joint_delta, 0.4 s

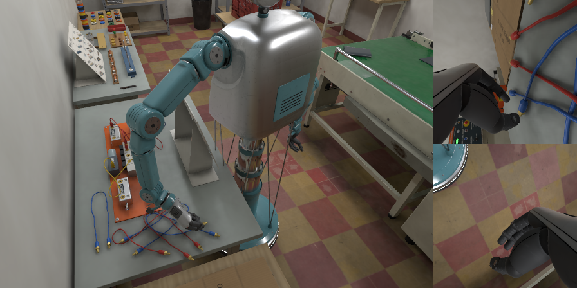R joints -14 15 -1 33 0 -23 1, -21 -415 603, -68 -22 -70, 73 -11 -67, 25, tips 15 27 124, 21 67 125, 4 67 126. L joints -18 70 -76 68 -59 55 -62, -180 447 836, -18 -69 -70, 98 -16 -10, 13, tips 15 -27 124, 15 -67 125, 6 -44 75. Torso joints 470. Base. Camera -698 800 1795, 57 -48 -67, -63 -78 2

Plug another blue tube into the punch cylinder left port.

R500500500500500500500501t500500500i500500500m500500499 L514453501441489512496497t500497500i500502500m500500500 B500500500
